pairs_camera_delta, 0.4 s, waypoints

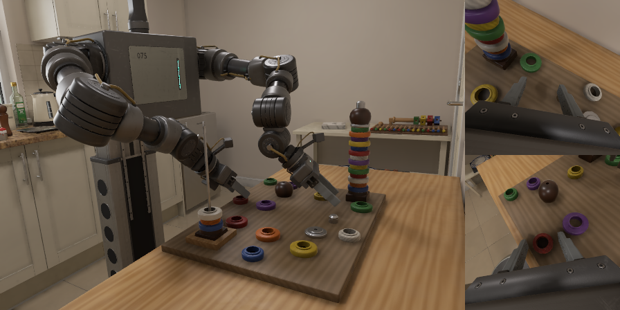R 17 104 990, 63 56 54, 56 16 -82, 60. L 262 106 880, 73 68 -1, -23 23 -94, 62. Camera 379, -5 -97 -22

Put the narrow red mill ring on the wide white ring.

R: position x=+4 y=+0 z=+5 rotation rx=+0.0 ry=+0.1 rz=-0.1 | L: position x=+79 y=+1 z=+17 rotation rx=-1.3 ry=-19.2 rz=-4.8
